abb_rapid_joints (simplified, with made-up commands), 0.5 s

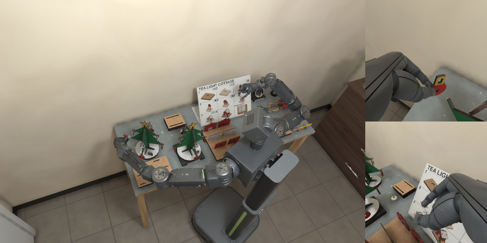R joints -30 70 60 126 111 -73 34, 371 -312 1141, -6 64 -77, 100 9 0, 8, tips 12 25 105, 13 54 106, 5 37 62, -8 34 55, -18 33 50. L joints 72 51 -81 49 119 -31 23, 705 386 951, 29 -69 -66, -88 -47 9, 0, tips 13 -35 105, 14 -47 105, 6 -37 56, -8 -35 50, -18 -34 45. Torso joints 729. Base. Camera -186 810 2436, 41 -43 -80, -68 -73 5
T_ROB_R: MoveAbsJ [-30.5,70.4,59.8,125.9,110.9,-73.1,33.7], v10, fine, tool0;
T_ROB_R: g_MoveTo 8.1;
T_ROB_R: Set_thumb [12.4,24.6,105.0];
T_ROB_R: Set_index [12.6,54.1,105.9];
T_ROB_R: Set_middle [5.5,36.5,62.4];
T_ROB_R: Set_ring [-8.3,33.9,55.2];
T_ROB_R: Set_little [-18.0,32.7,49.8];
T_ROB_L: MoveAbsJ [72.1,50.9,-80.7,49.4,119.0,-31.4,23.1], v10, fine, tool0;
T_ROB_L: g_MoveTo 0.0;
T_ROB_L: Set_thumb [12.9,-34.7,104.7];
T_ROB_L: Set_index [13.7,-47.3,105.5];
T_ROB_L: Set_middle [5.8,-37.2,56.4];
T_ROB_L: Set_ring [-8.3,-35.3,50.2];
T_ROB_L: Set_little [-18.2,-34.0,45.5];
Set_torso [729.4];
Set_base [0.0,0.0,0.0];

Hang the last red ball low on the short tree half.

T_ROB_R: MoveAbsJ [-30.5,70.3,59.8,125.9,111.0,-73.1,33.7], v10, fine, tool0;
T_ROB_R: Set_thumb [12.4,24.7,105.0];
T_ROB_R: Set_index [12.7,54.7,105.9];
T_ROB_R: Set_middle [5.5,36.7,61.9];
T_ROB_R: Set_ring [-8.3,33.9,55.3];
T_ROB_R: Set_little [-17.8,32.7,49.9];
T_ROB_L: MoveAbsJ [71.1,47.3,-92.0,52.1,107.6,-15.4,45.9], v150, fine, tool0;
T_ROB_L: Set_thumb [13.6,-40.9,102.9];
T_ROB_L: Set_index [14.6,-41.1,103.5];
T_ROB_L: Set_middle [5.7,-37.1,56.3];
T_ROB_L: Set_ring [-8.5,-34.5,50.9];
T_ROB_L: Set_little [-18.0,-34.0,45.4];
Set_base [0.0,0.2,0.0];
